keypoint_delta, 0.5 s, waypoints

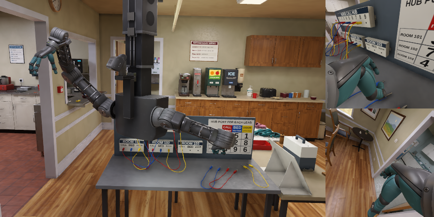R -610 72 1268, 0 100 0, -55 0 -84, 96, tips 15 -12 123, 21 106 124, 4 106 125, -13 107 122. L 446 679 1725, 29 87 40, 81 0 -58, 15, tips 17 -26 106, 17 -68 108, 7 -44 74, -10 -40 66. Base. Camera 812, 0 19 98, 100 -3 0

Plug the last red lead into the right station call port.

R500501500 L544601482510499484525499488t500500500i500500500m500500500r500500500 B500500500
